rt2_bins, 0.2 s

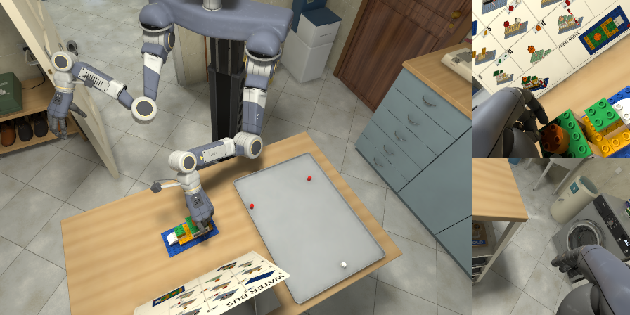R 471 -400 1041, 0 0 -100, 100 0 0, 96, tips 15 -12 123, 21 106 124, 4 106 125, -13 107 122, -28 104 102. L 610 183 944, 0 0 -100, -66 -75 0, 25, tips 16 -19 106, 17 -74 107, 6 -44 74, -10 -40 65, -22 -39 58. Base. Camera 912 404 1845, -55 -18 -82, -36 93 4

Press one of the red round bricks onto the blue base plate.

0 128 128 128 128 128 128 0 128 128 128 128 128 128 128 128 128 128 128 128 128 128 128 128 128 137 128 128 128 191 128 128 128 128 128 128 128 128 128 128 128 128 128 128 128 128 128 128
